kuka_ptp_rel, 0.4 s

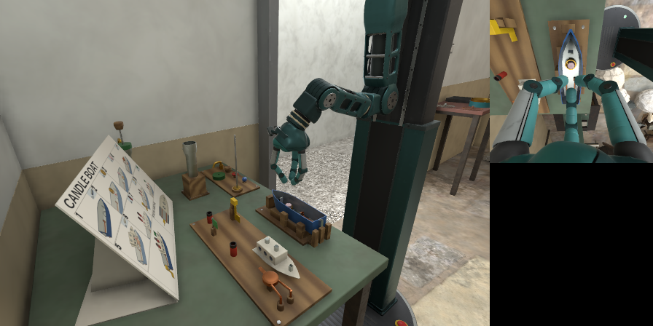R joints 1 -17 123 -20 -71 -149, 338 -43 141, 0 0 -100, -85 53 0, 14, tips 0 -15 153, 13 8 153, -13 8 152. Torso joints 836. Base. Camera 811 435 460, -52 -77 -38, -82 57 -3

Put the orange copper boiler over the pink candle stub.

PTP_REL {A1 -7.62, A2 6.71, A3 -5.50, A4 -3.86, A5 -3.69, A6 6.11}
GRIP(36.0)
SET_thumb({thumb_x 0.0, thumb_y -13.4, thumb_z 0.0})
SET_index({index_x 10.6, index_y 5.8, index_z -0.4})
SET_middle({middle_x -11.7, middle_y 6.3, middle_z -0.5})
